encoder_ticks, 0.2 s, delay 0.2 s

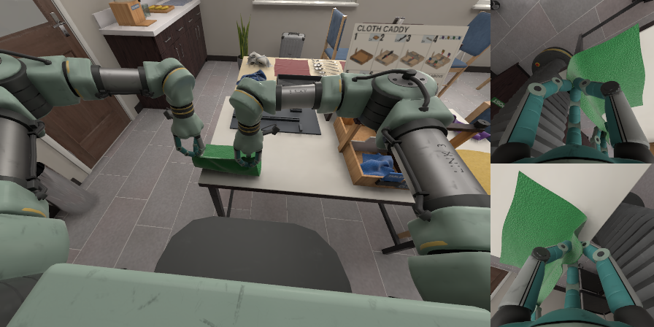R joints 95 9 -99 97 -116 98 59, 456 28 79, 0 0 -100, -100 3 0, 0, tips 0 -8 148, 6 5 148, -6 5 148. L joints 104 41 -109 104 -106 98 28, 466 215 98, -12 0 -99, 99 -3 -12, 1, tips 0 10 144, 5 -6 142, -8 1 142. Torso joints 353. Base. Head 5 52. Camera 102 8 530, 61 5 -79, 9 -100 0
3131,2154,925,3150,728,3161,2716,0,0,-8,148,6,5,148,-6,5,148,3231,2516,808,3234,837,3163,2365,1,0,10,144,5,-6,142,-8,1,142,353,0,0,2048,2104,2640

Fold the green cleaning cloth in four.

3128,2143,919,3042,779,3177,2610,32,0,18,131,-23,-13,124,24,-13,123,3223,2472,798,3117,865,3185,2274,4,0,-5,135,-11,7,129,12,7,130,353,0,0,2048,2104,2640
